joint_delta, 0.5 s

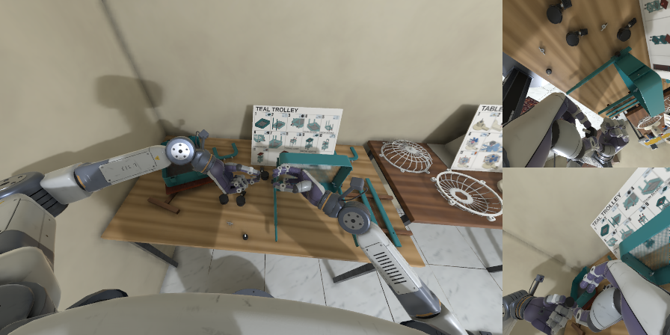R joints -2 36 -20 127 72 -28 60, 439 -47 270, 0 100 0, 99 0 -14, 34, tips 15 22 124, 24 71 125, 6 71 125, -9 40 66, -22 39 60. L joints 61 53 -72 118 -73 49 -39, 440 20 271, 0 -100 0, 8 0 100, 8, tips 15 -29 125, 16 -59 125, 7 -45 63, -10 -43 56, -22 -42 51. Torso joints 690. Base. Head 5 49. Camera 127 6 678, 65 5 -76, 8 -100 0

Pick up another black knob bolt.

R514466487505434472541500t500500500r500500500l501500499 L499500500500501500501492t502489497i501509497m500500500r500500500l501501501 B500500500 E500500
